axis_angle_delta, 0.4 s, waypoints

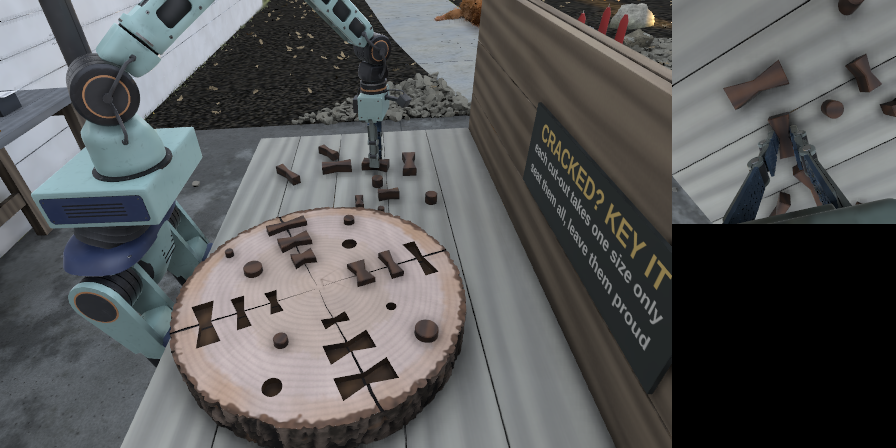R 509 304 35, 0 0 -100, -24 -97 0, 22. Base. Camera 501 -721 574, -9 80 -59, 100 5 -8

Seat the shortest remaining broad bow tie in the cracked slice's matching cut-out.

position: -0.5 -4.9 4.9; rotation: 0.02 -0.07 1.00 3.1; gripper: 0.0
base: 0.0 0.0 0.0
